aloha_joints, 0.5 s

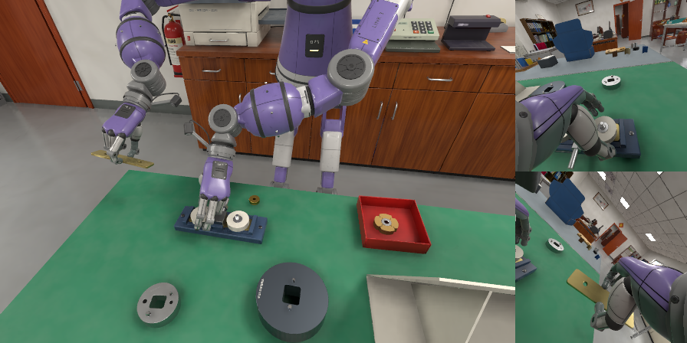R joints 43 86 -57 114 -10 -35 88, 477 -414 133, 38 -20 -91, 93 4 37, 17, tips 17 24 107, 18 67 108, 6 45 63, -10 43 56. L joints 75 -14 -91 57 9 -69 119, 523 -209 42, 20 -33 -92, -92 -39 -6, 66, tips 15 -6 124, 24 -87 126, 6 -87 125, -10 -40 66. Torso joints 468. Base. Camera 912 40 534, -74 -20 -65, -22 97 -5
[1.303, -0.238, -1.591, 1.000, 0.149, -1.207, 2.076, 0.69, 0.015, -0.006, 0.124, 0.024, -0.087, 0.126, 0.006, -0.087, 0.125, -0.010, -0.040, 0.066, 0.757, 1.494, -1.000, 1.984, -0.173, -0.611, 1.529, 0.18, 0.017, 0.024, 0.107, 0.018, 0.067, 0.108, 0.006, 0.045, 0.063, -0.010, 0.043, 0.056, 0.468, 0.000, 0.000, 0.000]

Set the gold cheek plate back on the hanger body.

[1.354, -0.200, -1.582, 1.119, 0.191, -1.290, 2.067, 0.69, 0.015, -0.006, 0.124, 0.024, -0.087, 0.126, 0.006, -0.086, 0.125, -0.010, -0.040, 0.065, 0.757, 1.494, -1.000, 1.986, -0.172, -0.612, 1.527, 0.02, 0.016, 0.030, 0.104, 0.019, 0.058, 0.104, 0.006, 0.045, 0.063, -0.010, 0.043, 0.056, 0.468, 0.000, 0.000, 0.000]
